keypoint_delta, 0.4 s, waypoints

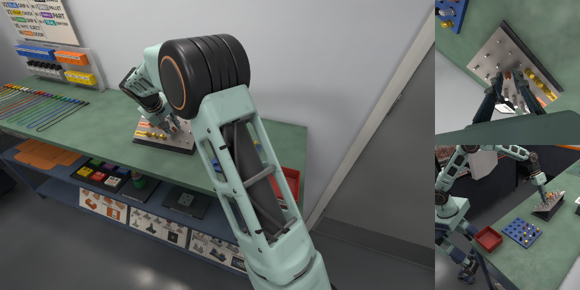R -177 473 642, 14 86 48, -69 43 -57, 27. Base. Camera 562, 0 66 75, 100 0 0

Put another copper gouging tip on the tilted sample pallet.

R500460480500500500500500500 B500500500
